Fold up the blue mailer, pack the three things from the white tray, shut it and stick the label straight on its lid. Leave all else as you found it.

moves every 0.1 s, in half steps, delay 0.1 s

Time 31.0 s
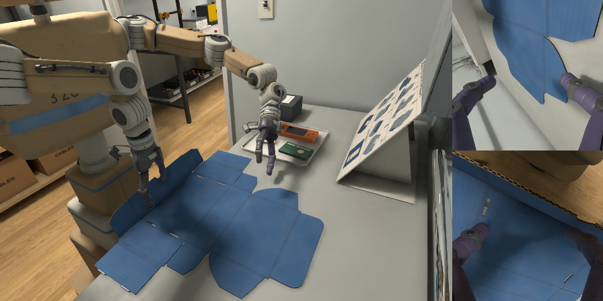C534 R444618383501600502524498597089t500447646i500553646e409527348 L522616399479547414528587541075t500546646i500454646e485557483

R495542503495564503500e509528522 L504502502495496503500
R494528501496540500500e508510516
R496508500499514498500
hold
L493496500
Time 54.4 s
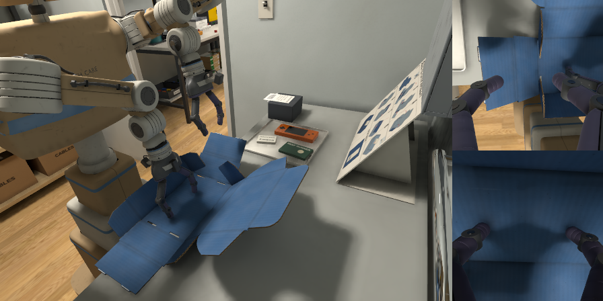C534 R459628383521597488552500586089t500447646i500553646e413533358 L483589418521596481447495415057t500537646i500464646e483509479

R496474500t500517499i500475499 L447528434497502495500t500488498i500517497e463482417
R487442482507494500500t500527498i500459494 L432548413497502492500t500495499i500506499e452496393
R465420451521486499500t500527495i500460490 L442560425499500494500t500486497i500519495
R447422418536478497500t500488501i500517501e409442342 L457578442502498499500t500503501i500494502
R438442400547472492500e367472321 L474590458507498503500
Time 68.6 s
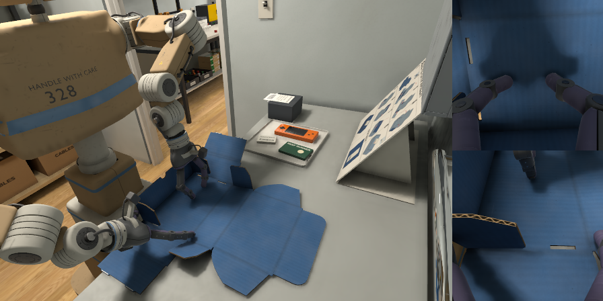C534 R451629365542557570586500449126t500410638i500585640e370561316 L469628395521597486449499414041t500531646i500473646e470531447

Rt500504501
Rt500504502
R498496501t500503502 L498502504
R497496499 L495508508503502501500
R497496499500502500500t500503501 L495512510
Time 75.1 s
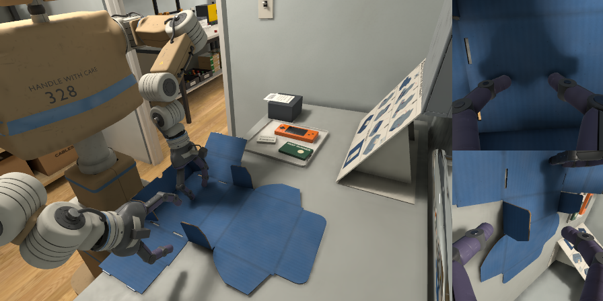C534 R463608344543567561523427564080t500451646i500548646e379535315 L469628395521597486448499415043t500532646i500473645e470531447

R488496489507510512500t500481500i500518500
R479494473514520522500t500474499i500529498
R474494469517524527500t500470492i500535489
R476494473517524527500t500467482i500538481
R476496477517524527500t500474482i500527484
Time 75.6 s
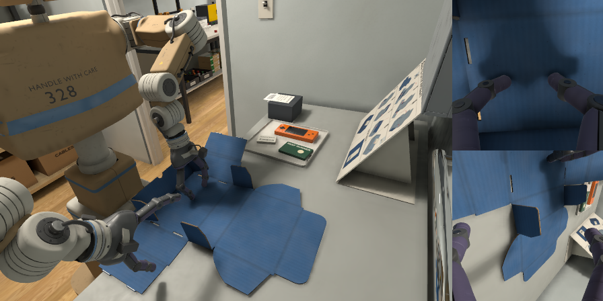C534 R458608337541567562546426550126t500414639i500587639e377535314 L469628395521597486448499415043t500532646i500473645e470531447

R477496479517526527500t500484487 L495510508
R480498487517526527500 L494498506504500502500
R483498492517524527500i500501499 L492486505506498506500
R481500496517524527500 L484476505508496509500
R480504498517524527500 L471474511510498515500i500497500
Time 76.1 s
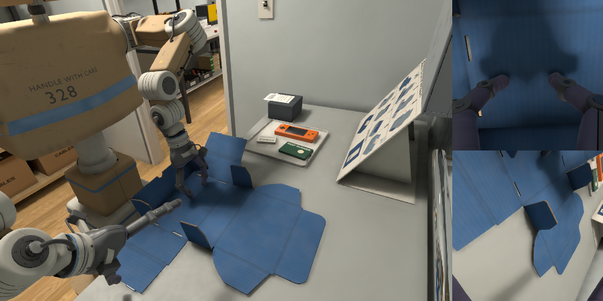C534 R453608333539567563572435525126t500398627i500602629e374536313 L468626396517598490449500414046t500532646i500470647e469530447

R479508501520524528500 L456484520513500520500i500498500
R480510503520524528500 L449494527514500522500
R483512503517524527500 L455510526512500519500
R487516506516524530500 L467520518508500514500
R493520507516522530500 L481518512
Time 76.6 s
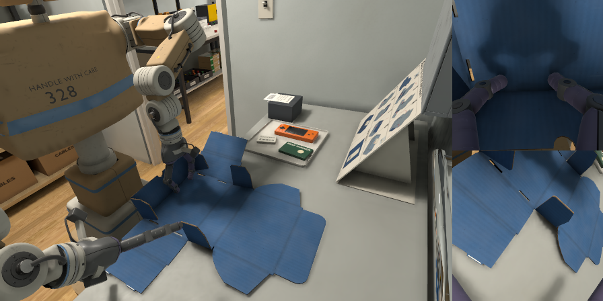C534 R449611333536566566589454497126t500398626i500602629e374540312 L456627401501600499449500414048t500532646i500468647e469531446

R497522507517522532500 L493510507
R499526506518522533500 L499506503
R499530506518522536500 L499504503
R498528513518522536500 L499504503t500501500
R500522519515520535500
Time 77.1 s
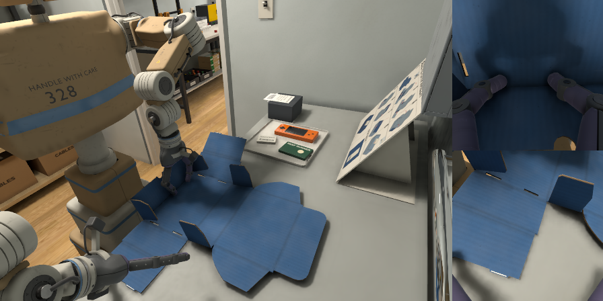C534 R449620334529565571595489471126t500398626i500602629e384546319 L456628401501600500449500414048t500532646i500468646e469532446

R501518525511514526500 L499504503
R505516530507508515500
R506518532503504508500
R506520532503504505500
R507522534
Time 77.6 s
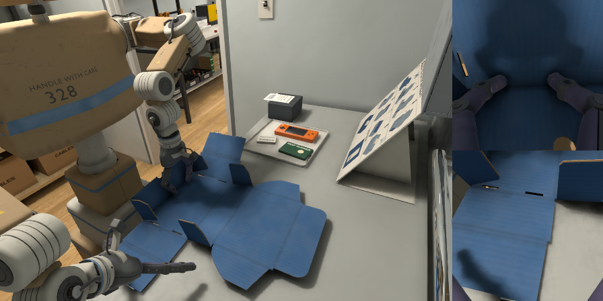C534 R450625341526564573594502465126t500398626i500602629e389551325 L456628401501600500449500414048t500532646i500468646e468532446

R507522534503502501500 Lt500502501
R508522535503502498500e506522513 Li500501501
R507520531503502498500e504520510
R504512521
hold
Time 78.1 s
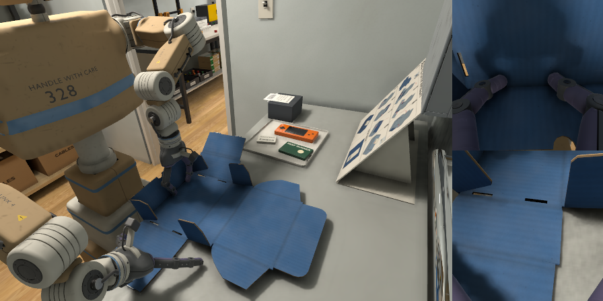C534 R453631348527562574593503464126t500398626i500602629e390556327 L456629401501600500449500414048t500532646i500468647e468532446

hold
hold
Lt500503500
hold
R495496503
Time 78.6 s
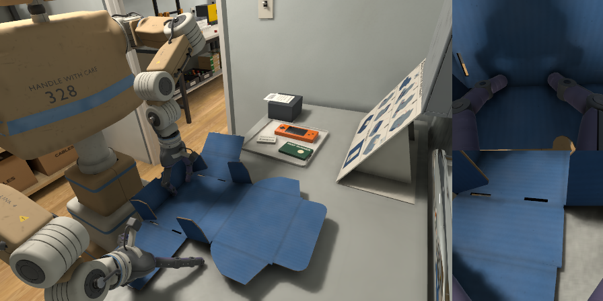C534 R453631348527562574593502464126t500398626i500602629e390556327 L456629401501600500449501414049t500533646i500468647e468532446

hold
L499504503
hold
hold
hold
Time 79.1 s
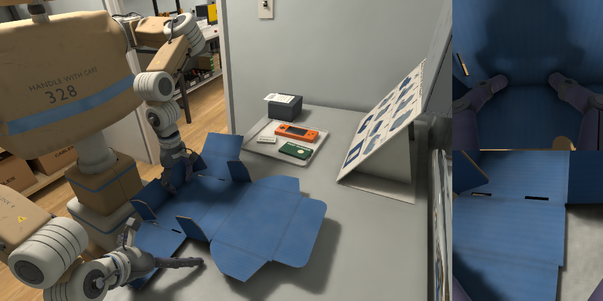C534 R452631348527562574593502464126t500398626i500602629e389556326 L456629401501600500450501414049t500533646i500468647e468532446

Lt500501501
hold
L501506502
L501508502t500501500i500500499
hold
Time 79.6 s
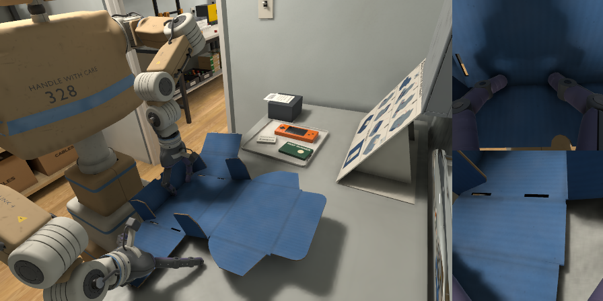C534 R452631348527562574593502464126t500398626i500602629e389556326 L455629401500600500449500414048t500533646i500468647e468533446

hold
hold
L500502504i500500501
Lt500502501
hold
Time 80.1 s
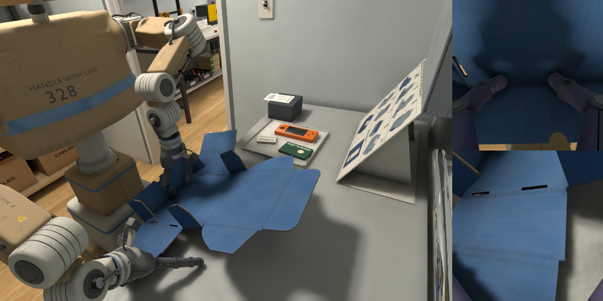C534 R452631348527562574593502464126t500398626i500602629e389556326 L455629401500600500449500414047t500532646i500468646e469533446

R501496509
R505496520 Li500499500
R510498531
R513498536
R513498536 Lt500502501
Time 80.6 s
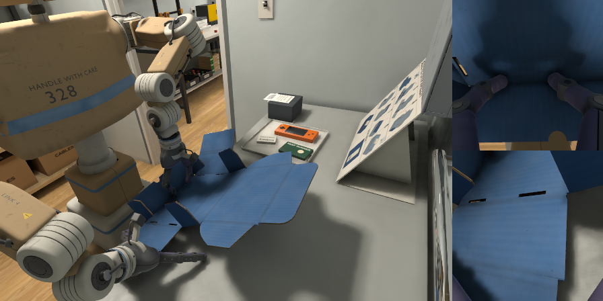C534 R455631352527562574593503464126t500398626i500602629e390556327 L455629401500600500449500414047t500532646i500468647e469533446

R515496535
R512496530 L502500503
R505496520 L502496503
L504490502t500502500
L506484501t500502500
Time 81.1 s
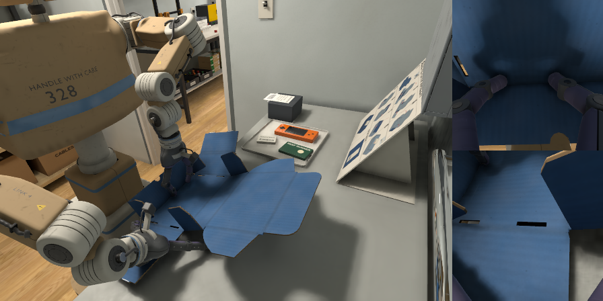C534 R457631358527562574593503464126t500398626i500602629e391557329 L456628401500600500449500414048t500533646i500468646e469532446

L517480497497498495500
L536476489489500483500t500499500
L553480483485500472500
L558494483484500470500
L546508488486500478500
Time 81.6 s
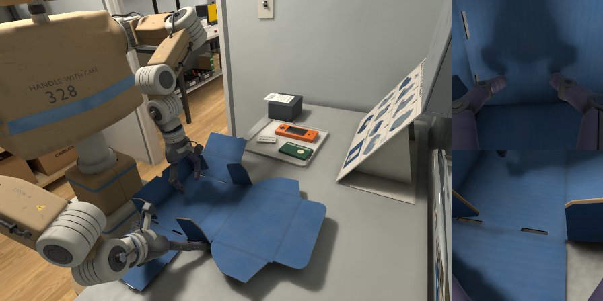C534 R457631358527562574593503464126t500398626i500602629e391557328 L466625397516598491450500414049t500533646i500468647e469529447

L527514495493500488500
L509516499
L501518502
L499514503
L499512503
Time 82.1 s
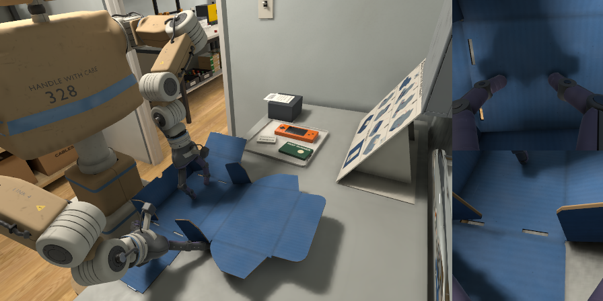C534 R457631358527562574593502464126t500398626i500602629e391557329 L470628396521597488450500414049t500532646i500467646e470531447

hold
Li500501501
hold
R499496503
Li500502501
R498496508
R497498514500498500500
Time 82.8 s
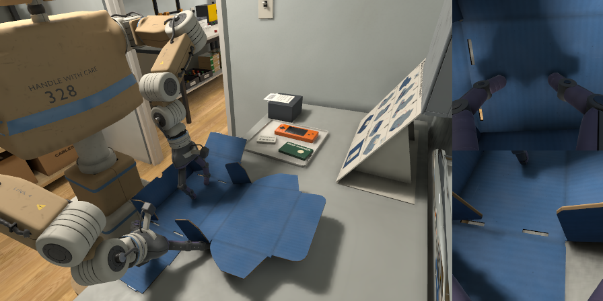C534 R457631358527562574593503464126t500398626i500603628e391557329 L470628396521597488450500414049t500532646i500467646e470531447

R490498518
R483498518 Li500502502
R473496521 Lt500501501i500503502
R467496523
R476500526502512496500
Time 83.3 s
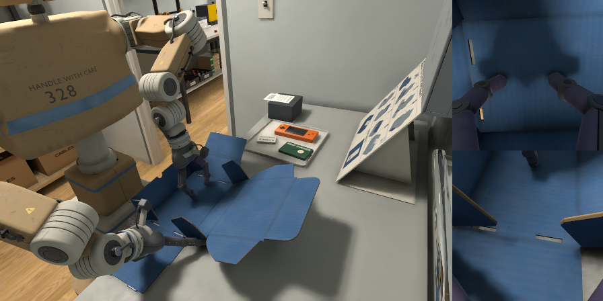C534 R453631362527562574593503464126t500398626i500603628e384558324 L470628396521597488450500414048t500533646i500468647e469531447

R493502526506528491500
R499500517506526491500 Lt500501500
Ri500498502
R502496503
Li500502501
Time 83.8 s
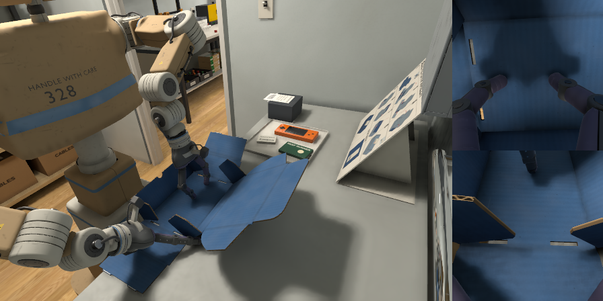C534 R452631365541558571587500450126t500398626i500603628e373565319 L470628396521597489450501414048t500533646i500468647e469531447

hold
Rt500509507i500489506
R500492504t500512510i500486509
R500490504t500511509i500492506 Lt500500501
R497488507t500501500i500499501
R500488507t500504502i500490507
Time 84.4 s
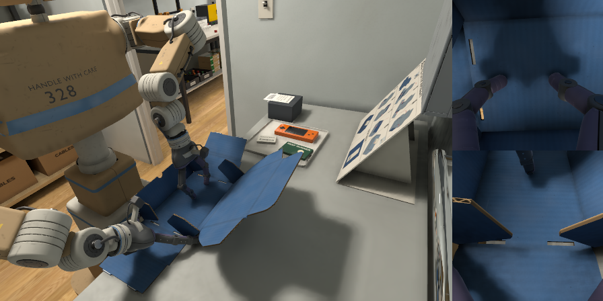C534 R452630365541558571587500450126t500408635i500598631e372565319 L470628396521597489450501414048t500533646i500468647e469531447

R501488506t500508504i500479512
R501486506t500512506i500475513
hold
R501490509t500513507i500475510 Li500502500
R500490507
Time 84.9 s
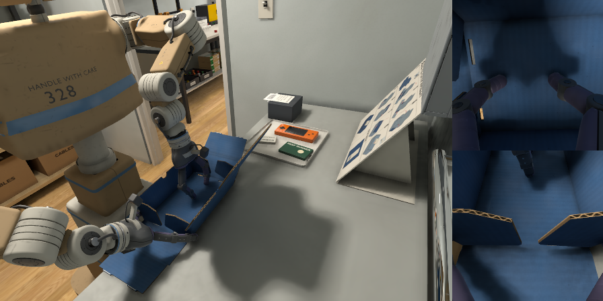C534 R452629364541557571586500449126t500416638i500588638e371564318 L470628396521597488450501414048t500532646i500467647e469531447

hold
R500494507t500509505
Rt500510504
Rt500510505i500484507 Li500503501
Rt500510504i500483507
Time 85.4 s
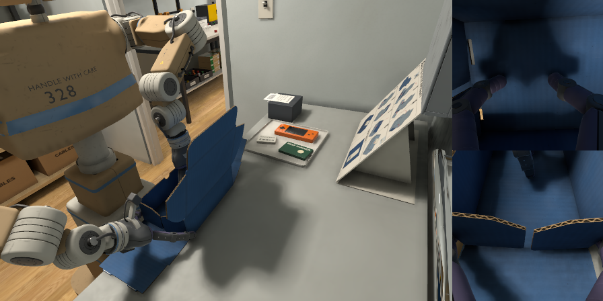C534 R452628364541557571587500450126t500419641i500582640e371564318 L470628396521597488450500414048t500532646i500467646e470531447

Rt500510504i500482507 Lt500503501i500502501
Rt500511505i500481508 L500478504t500513500i500492501
L501424509t500515500i500491501
L511382521493496504500t500509500i500491500
Rt500511504i500483506 L525370541487490513500t500501499i500496499
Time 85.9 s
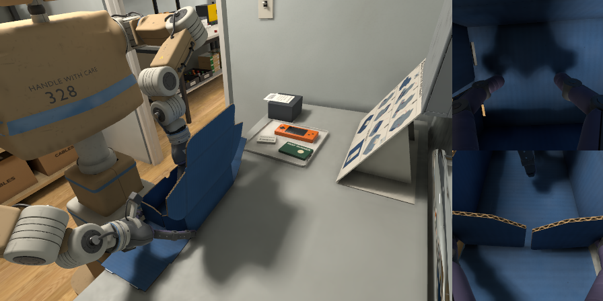C534 R453628365541557571587500450126t500419641i500582641e372564318 L471619396521597487450499414067t500544646i500461647e472522452

Rt500508503i500486505 L547386565480482524500t500497500
Rt500506503i500490505 L566408584473476536500
Rt500505503i500491504 L579448592469472541500
Rt500506503 L585484595468470543500
Rt500505502i500492503 L584512594471470544500e517554656
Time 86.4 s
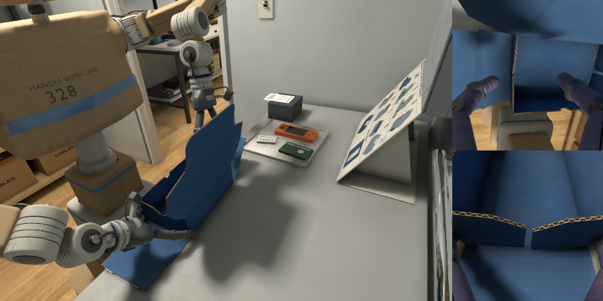C534 R452628365541558571587500450126t500418641i500582641e371564318 L486597414500595467471469409067t500542646i500458647e488519494

Rt500503501i500495502 L582526597471470544500e498556638
Rt500502501i500497502 L571530595475470546500
Rt500503502i500495503 L551530586478468549500
Rt500507503i500490504 L533544572484468550500
Rt500507503 L521570564490466551500
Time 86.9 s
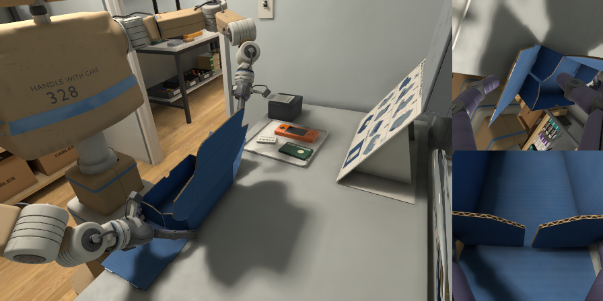C534 R452628365541558571587500450126t500416640i500585640e371564318 L503604437476579444515446417067t500542646i500458646e486533520

Rt500507504i500489505 L511562545494476536500
Rt500508504i500488506 L504532521497488518500
Rt500512505i500483507 L498504504
Rt500511505i500484507
Rt500508504i500487506
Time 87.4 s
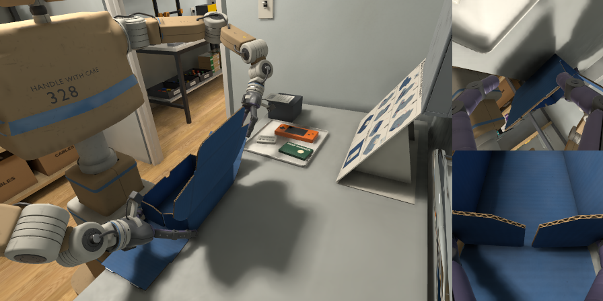C534 R452628365541558571587500450126t500419641i500583641e371564318 L505614445467570437538449423067t500542646i500458646e485539522

Rt500506503i500490505
Rt500504502i500492503
Rt500503501i500495502 L496496498
Rt500501500i500497501
Ri500498501
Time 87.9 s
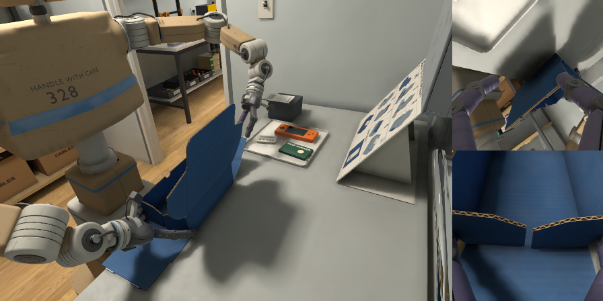C534 R452628365541558571587500450126t500417640i500584640e371564318 L505614444467570437538449423067t500542646i500458646e486539521

hold
Rt500505503i500492504
Rt500508504i500487506
Rt500509505i500485507
Rt500509504 L492508495498500501500
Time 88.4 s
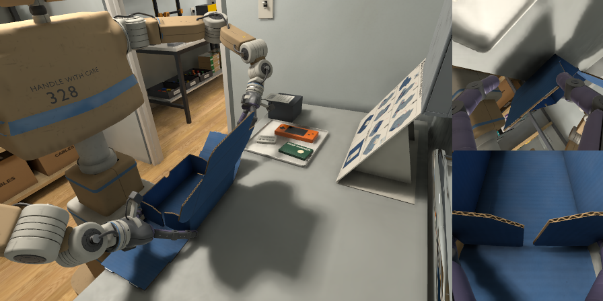C534 R452628365541558571587500450126t500417641i500585640e371564318 L505614444467571437538449423067t500542646i500458646e486539521

Ri500487506 L482530486493498504500
Rt500506503i500491504 L480536475486506497500
Rt500504502i500493503 L485518469476522477500
Rt500503502i500494503 L494492464467532459500
Rt500502501i500496502 L496478460462536446500
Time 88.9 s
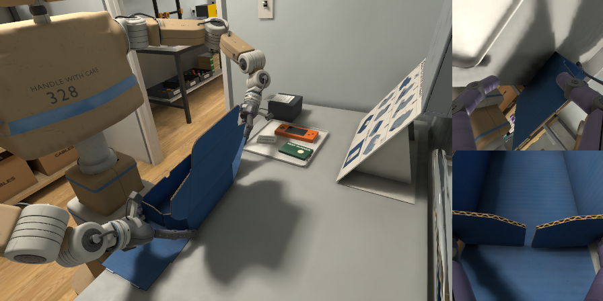C534 R452628365541558571587500450126t500417641i500584640e371564318 L502619437467564431520433428067t500542646i500458646e485544520

Rt500502501i500497502 L497470453454526437500
Rt500501501i500498501 L491466447446510432500
Rt500501501i500498501 L480466442449496445500
Rt500502501 L469470439464488473500
Rt500502501i500497502 L465480440475484494500
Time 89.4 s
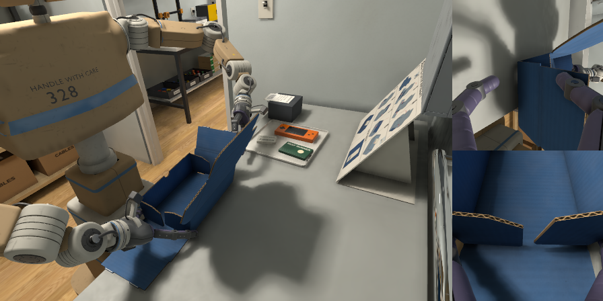C534 R452628365541558571587500450126t500414640i500588638e371564318 L500611423488545412476412458067t500542646i500458646e481550528

Ri500496502 L465488444480482503500
Rt500504502i500493503 L468494456484480501500
Ri500492504 L472496463486480500500
Rt500506503i500490505 L474500466491482496500e497526480
Rt500508504i500487507 L475502468494484494500t500501499e500522477
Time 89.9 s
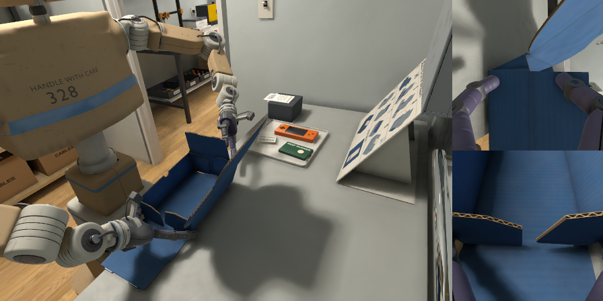C534 R452628365541558571587500450126t500414640i500588638e371564318 L493610410505533406482407467067t500542646i500458646e480558525

Rt500512505i500482508 L478502472505486490500
Ri500481508 L479506473518488484500
Ri500483507 L486504481522490482500
hold
Rt500510505i500483507 Lt500500501
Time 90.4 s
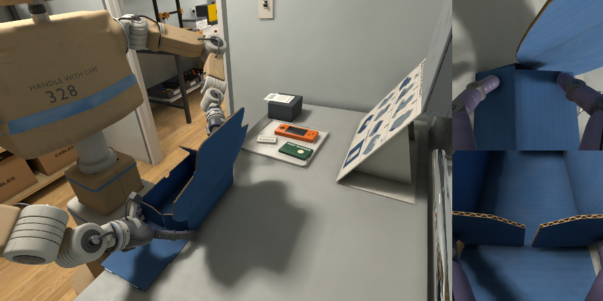C534 R452628365541558571587500450126t500418641i500584640e371564318 L490611406516541410476413456068t500543645i500458646e481559520

Ri500482507
Ri500483507
Rt500509504i500485506
Rt500506503i500488505 L497498499t500495500i500505500
Rt500505502i500490504 L496498498
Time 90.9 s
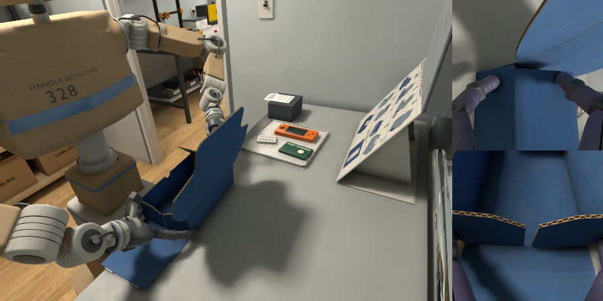C534 R452628365541558571587500450126t500417641i500584640e371564318 L490611406516541410476413456066t500542646i500459647e481559520

Rt500504502i500492504 L494500494506498494500i500505500
L491506489522492482500t500495500
Rt500506503i500491505 L486514485539488469500t500495500i500501500
L483522484557488455500t500495500i500499500
Rt500505502i500491504 L484526486565490450500t500495500e526474364
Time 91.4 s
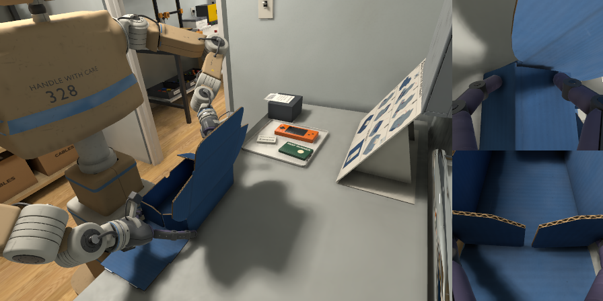C534 R452628365541558571587500450126t500417641i500584640e371564318 L488615403532557424464434435060t500537646i500461646e485558509

Rt500503502i500493503 L492522491557492455500t500495500e514478359
Rt500502501i500495502 L498518497545494463500t500495499i500509499
Rt500502501i500496502 L502518503539496469500t500496499i500510499
Rt500502501i500497502 L503518505537496472500t500495499i500510499e468530395
Ri500496502 L503514508529496475500t500494499i500508499e467530412
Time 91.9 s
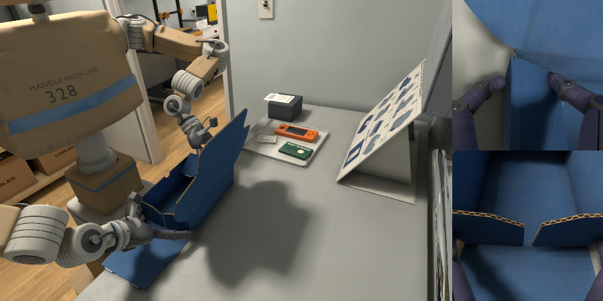C534 R452628365541558571587500450126t500416640i500585640e371564318 L488620403555568451452478415045t500531645i500469646e483558481

Rt500503502i500494503 L499512506521498477500t500494500i500506500e467520424
L496510505516498481500t500495500i500505500e474456401
Rt500503501i500495502 L501504509516498483500t500495500i500505500e473402385
Rt500502501i500496502 L513494513515496486500t500494500i500508499e473404408
Ri500497502 L514494515509496492500t500493499i500509498e480446453
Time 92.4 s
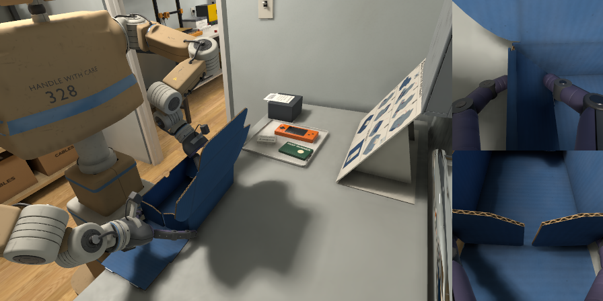C534 R452628365541557571587500450126t500416640i500585640e372564318 L488622405566564461450498413033t500525645i500476646e477547458

Rt500503502i500495503 L507494512505496497500t500491498i500509498e492474479
Rt500504502i500493503 L501494509t500490497i500511497e496486490
Ri500494503 L499494506t500490498i500512497e497486492
Rt500503501i500496502 Lt500491498i500513496e499488494
Rt500502501i500497501 L498496504t500491498i500514496e499488494
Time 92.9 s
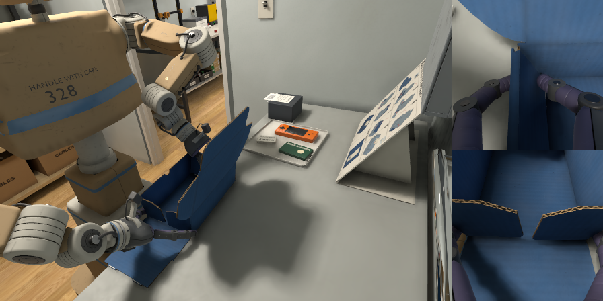C534 R452628365541558571587500450126t500416641i500584640e371564318 L490622406567564463452500412018t500516644i500482645e475542454

Ri500498501 L498496504t500491497i500515495e497484492
Lt500491497i500516495e499486494
Li500516494
Ri500498501 Lt500491497i500517494
Ri500499501 L497496502t500490497i500518493
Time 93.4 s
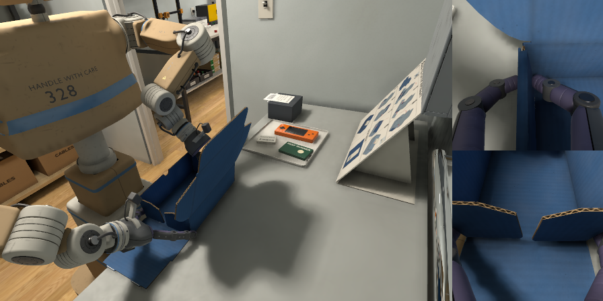C534 R452628364541558571587500451126t500415640i500584640e371564318 L490622406567564463452500412008t500511643i500487644e474540453

Lt500489496i500519492
Lt500488495i500520491
Rt500502501 Lt500487494i500522490
Ri500499500 L496496500t500487494i500523489e498494497
L496494500t500486493i500524488e496488493
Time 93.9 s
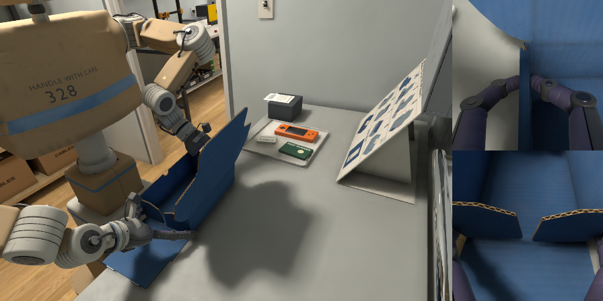C534 R452628364540558571587500451126t500415640i500585640e371564318 L490621406567564463452500412004t500509644i500488644e474539453

Li500525487e497484492
Rt500503502 Lt500485493i500526487
Rt500505503i500496502 L497494502t500484492i500527486
Rt500506503i500495502
Lt500482491i500529484
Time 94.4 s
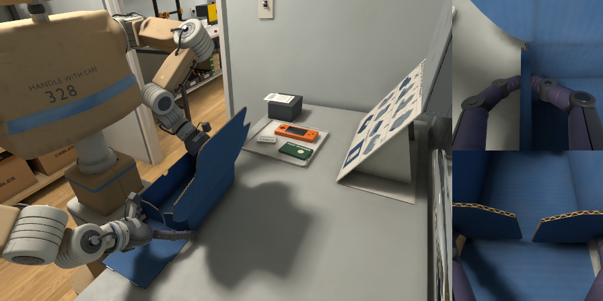C534 R452628364540558571587500451126t500416640i500585640e371563318 L490621406567564463452501412003t500509644i500489644e473537452

Rt500505502i500497502 Lt500482490i500530483
Rt500506503i500496503 Lt500481490i500531482
Rt500508504i500492504 Lt500480489i500532481
Rt500504502i500495502 L495502503499500498500t500484491i500527485
R501498506t500501500i500499500 L495510503500500493500t500487494i500522489
Rt500498498i500502498 L495516503501500490500t500490495i500519491
Rt500497498i500504497 L494518501502502492500t500491496i500517493
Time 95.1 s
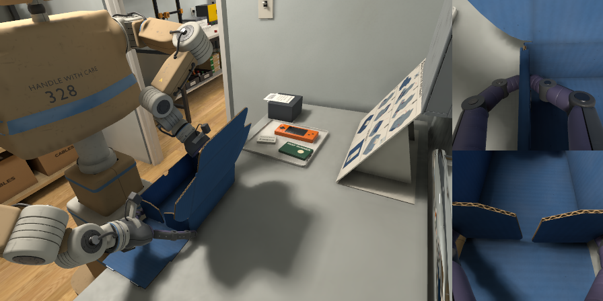C534 R452628365540558571587500451126t500414639i500585639e372564318 L490623406570562464452503412004t500509644i500489645e471540449

L495516503501502494500t500492496i500516493
Ri500502499 L495518503499500498500t500493497i500515494
Rt500498499 L497520502t500494497i500514494
L497518502i500513495
Rt500499499 L498516504t500495498
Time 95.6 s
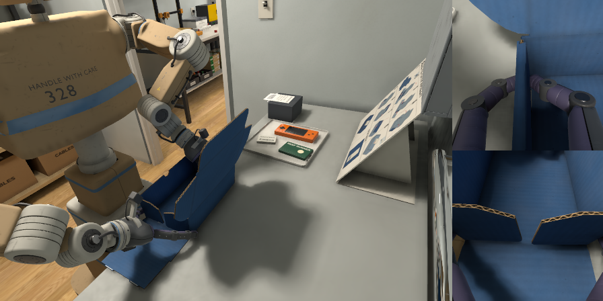C534 R452628365541558571587500450126t500411637i500588637e372564318 L490625406571560464452504412004t500508644i500488645e470543448

L498516504t500494498i500513495
L498516504
hold
hold
Ri500501500
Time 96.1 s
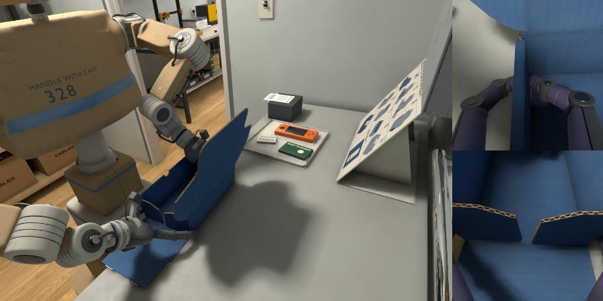C534 R452628365541558571587500450126t500411637i500588637e372564318 L490626406570561464452504412004t500508644i500487645e470543449

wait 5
R501498502
hold
hold
hold
Lt500497498i500508497
Lt500499500i500501500
L498510504t500502500i500498500
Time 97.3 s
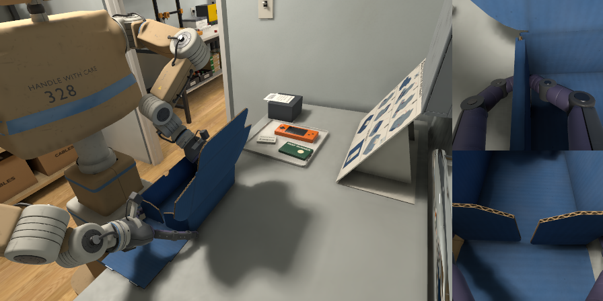C534 R452628365541558571587500450126t500411637i500589637e372564319 L490626406570562464452504413005t500509644i500487645e471543449

Lt500504500i500497500
Lt500510500i500493500
R499496503 Lt500511501i500491500
Li500494501
Lt500505501i500498501
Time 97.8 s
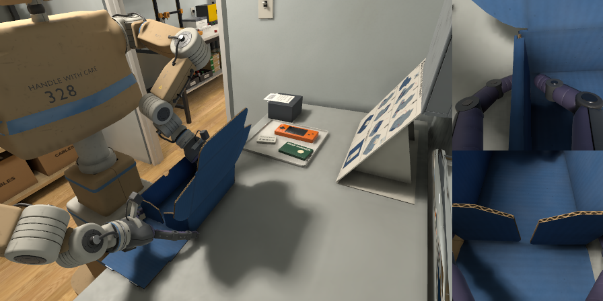C534 R453628365541558571587500450126t500411637i500589637e372564318 L489626406569563464452504413026t500520645i500478646e471542449

Lt500502501
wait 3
L502502503
L502490503492500498500
L502482503490500499500
L499486503492500498500
